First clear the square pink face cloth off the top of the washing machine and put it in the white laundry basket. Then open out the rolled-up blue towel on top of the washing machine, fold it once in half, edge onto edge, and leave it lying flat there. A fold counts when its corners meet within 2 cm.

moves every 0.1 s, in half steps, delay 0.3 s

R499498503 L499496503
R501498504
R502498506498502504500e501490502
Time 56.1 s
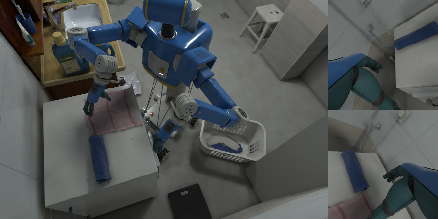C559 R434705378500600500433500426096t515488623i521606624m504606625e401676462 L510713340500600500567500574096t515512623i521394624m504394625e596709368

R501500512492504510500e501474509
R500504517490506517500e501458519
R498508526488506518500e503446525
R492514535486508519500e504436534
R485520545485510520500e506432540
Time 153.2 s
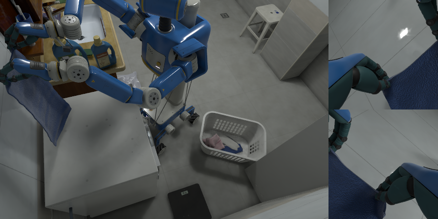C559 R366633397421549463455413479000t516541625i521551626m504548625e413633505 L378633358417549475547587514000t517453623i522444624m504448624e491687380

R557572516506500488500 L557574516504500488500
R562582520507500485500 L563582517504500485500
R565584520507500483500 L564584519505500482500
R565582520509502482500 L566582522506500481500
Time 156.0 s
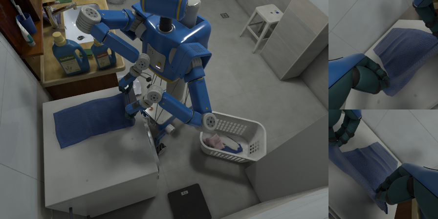C559 R458743426494600497410493457000t516541625i521551626m504549625e417655469 L470743386493600498595507530000t517452623i522444625m504448624e566735375

hold
hold
hold
hold
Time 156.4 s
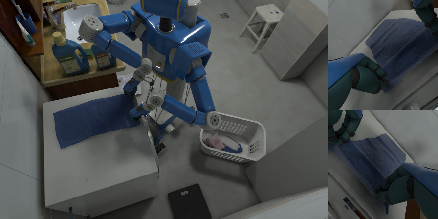C559 R463753427500600500410500457000t516541625i521551626m504549625e419662463 L475753388500600500596500529000t517452623i522444625m504448624e573737379

R499468503 L501468502
R499440503 L501440502498500501500
R498426504499500503500 L498424504498498504500
R497426502498500504500 L495426503
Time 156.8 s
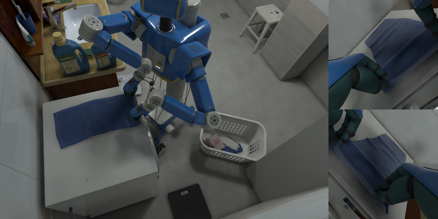C559 R463752427500600500410500457000t516541625i521551626m504549625e419662463 L475752388500600500596500529000t517452623i522444625m504448624e573738379

R493428500498500504500 L493426500498500504500
R490428500499500506500 L489428498498500504500
R487428499497500507500 L487430499499500506500
R487434499496500505500 L487434499499500506500
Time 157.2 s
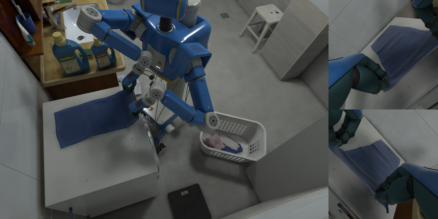C559 R462739427498600499410498457000t516541625i521551626m504549625e419654468 L475739388498600499595502530000t517452623i522444625m504448624e568732374

R493458500 L493456500498500504500
hold
hold
hold
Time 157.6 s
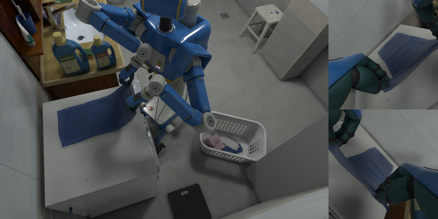C559 R460724426494600497410494457000t516541625i521551626m504549625e418646475 L472724387494600498595506530000t517452623i522444625m504448624e561725369

R499498503 L499498503
hold
R498498504
hold
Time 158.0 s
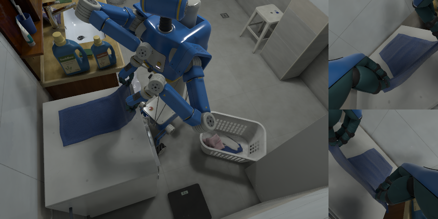C559 R460723426494600497410493457000t516541625i521551626m504549625e418646476 L472723387494600498595507530000t517452623i522444625m504448624e561724369

hold
R499498503
hold
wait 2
R462484490496498508500 L464484491497500507500
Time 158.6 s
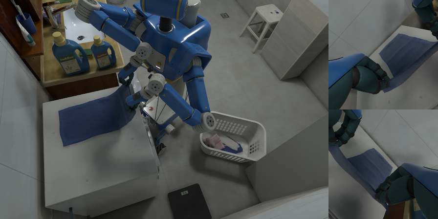C559 R459723426494600497410493457000t516541625i521551626m504549625e418646476 L471723387494600498595507530000t517452623i522444625m504448624e561724369

R424470478493498515500 L429470479496498515500
R406464473491496516500e471490549 L410462475495496518500
R404466474491496516500 L409464473493496517500
R406464473493496517500 L411464474493496517500
R410468472491498516500 L414468474493498517500
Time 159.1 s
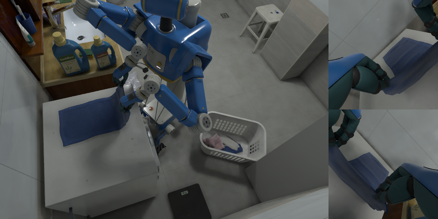C559 R449720423488599494411486457000t516541625i521551626m504549625e415645480 L462720383487599496594514531000t517452623i522444625m504448624e555724367

R410478472491498516500 L413478473494498516500
R407488472492498513500 L412488471494498516500
R407500472494498512500 L410500472495498513500
R407510472494498509500 L410510472495498511500
